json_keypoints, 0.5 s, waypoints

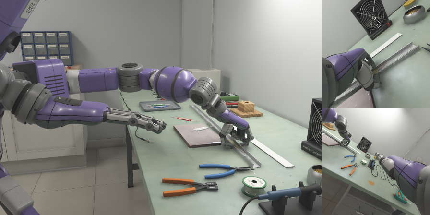R 650 -33 909, 27 26 -93, 68 63 37, 28, tips 55 104 74, 26 140 101, 5 153 102, -18 144 97. L 722 467 758, 3 3 -100, -77 -64 -4, 10, tips 18 -28 107, 18 -63 108, 6 -44 64, -10 -42 56. Camera 964 -345 1111, -53 81 -25, 84 55 -1
{"right": {"points": [617.1, -63.4, 1020.2, 633.4, -47.7, 899.9, 666.0, -17.7, 917.8], "thumb": [55.4, 104.0, 74.4], "index": [26.3, 140.4, 100.9], "middle": [4.7, 153.0, 102.3], "ring": [-17.6, 144.5, 97.2]}, "left": {"points": [718.0, 464.0, 878.4, 710.5, 457.7, 757.8, 733.8, 476.9, 759.1], "thumb": [18.0, -28.4, 106.8], "index": [17.7, -63.5, 108.4], "middle": [6.5, -43.8, 63.5], "ring": [-10.1, -41.9, 56.5]}}

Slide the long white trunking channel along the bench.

{"right": {"points": [617.0, -63.3, 1020.2, 633.3, -47.7, 899.9, 665.9, -17.6, 917.7], "thumb": [55.4, 103.7, 74.4], "index": [26.2, 143.0, 97.7], "middle": [4.8, 153.0, 102.3], "ring": [-17.7, 144.5, 97.1]}, "left": {"points": [708.6, 463.2, 878.5, 705.0, 460.4, 758.2, 720.9, 472.5, 759.1], "thumb": [17.3, -31.3, 105.4], "index": [18.8, -57.1, 105.9], "middle": [6.5, -44.5, 63.0], "ring": [-10.0, -42.6, 55.9]}}
